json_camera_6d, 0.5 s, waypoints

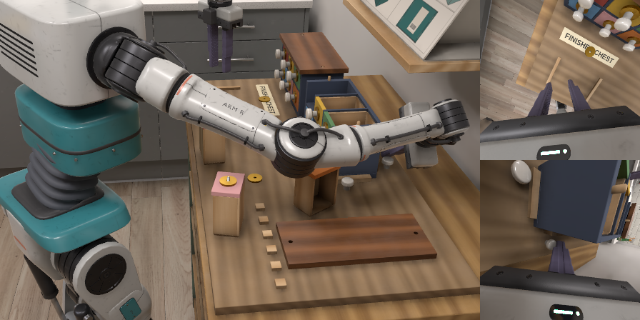R 332 -19 1360, -20 22 96, -8 -98 20, 0. L -54 -259 1642, -1 86 51, 67 39 -64, 42. Base. Camera 724, 2 -86 -51
{"right": {"position": [0.332, -0.019, 1.360], "rotation": [-0.976, 0.033, -0.213, -0.078, -0.976, 0.204], "gripper": 0.000}, "left": {"position": [-0.054, -0.259, 1.642], "rotation": [0.744, -0.330, 0.582, 0.669, 0.385, -0.636], "gripper": 0.042}, "base": [0.000, 0.000, 0.000]}

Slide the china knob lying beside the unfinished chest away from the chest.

{"right": {"position": [0.340, 0.013, 1.308], "rotation": [-0.976, 0.032, -0.214, -0.077, -0.975, 0.207], "gripper": 0.000}, "left": {"position": [-0.054, -0.259, 1.641], "rotation": [0.744, -0.330, 0.582, 0.669, 0.386, -0.636], "gripper": 0.042}, "base": [0.000, 0.000, 0.000]}
